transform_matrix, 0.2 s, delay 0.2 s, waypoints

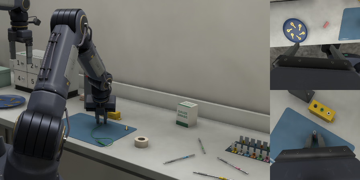R 539 90 17, 34 33 -88, 70 -72 0, 18. L 393 421 229, 0 0 -100, 0 -100 0, 110. Camera -466 -1014 574, 71 65 -28, 69 -73 3
right matrix: 0.634 0.695 0.339 0.539 0.613 -0.719 0.328 0.090 0.472 0.000 -0.882 0.017; gripper: 0.018
left matrix: 1.000 0.000 -0.002 0.393 0.000 -1.000 -0.002 0.421 -0.002 0.002 -1.000 0.229; gripper: 0.110

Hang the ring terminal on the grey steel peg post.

right matrix: 0.634 0.695 0.340 0.539 0.612 -0.719 0.329 0.090 0.473 0.000 -0.881 0.017; gripper: 0.003
left matrix: 1.000 0.000 -0.001 0.393 0.000 -1.000 -0.001 0.421 -0.001 0.001 -1.000 0.228
